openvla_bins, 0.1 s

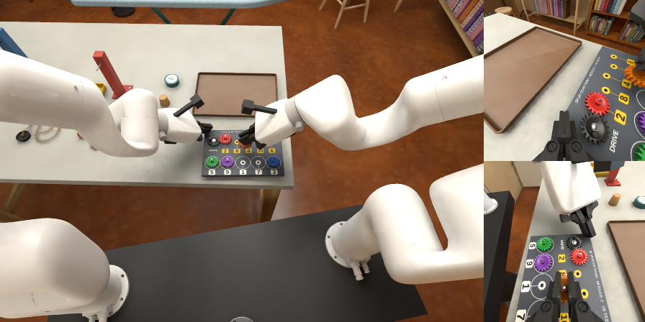R 18 -68 727, -72 31 61, 5 -87 49, 9. L -115 -99 794, 65 -3 76, 51 75 -42, 0. Camera 689, 0 -49 -87

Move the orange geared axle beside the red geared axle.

123 125 134 128 129 129 0 128 128 128 128 128 128 0
